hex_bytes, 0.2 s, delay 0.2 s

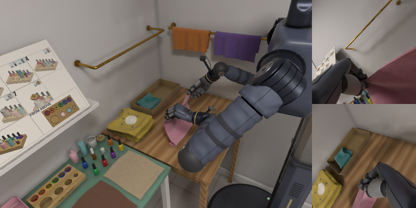R 130 665 1028, -78 56 -28, 9 54 84, 0, tips 12 47 123, 21 45 124, 4 53 128, -12 47 122, -28 49 109. L 11 677 850, -72 62 33, 54 78 -31, 0, tips 14 -39 124, 21 -50 126, 3 -48 125, -13 -47 122, -27 -49 110. Base. Camera 858, -5 58 82, 100 8 0

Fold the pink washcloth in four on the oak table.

80687F88C7F37B583BFFF80080080080080080080080080080080080080080080081B81F8A67DA802800FFF800800800800800800800800800800800800800800800800800800
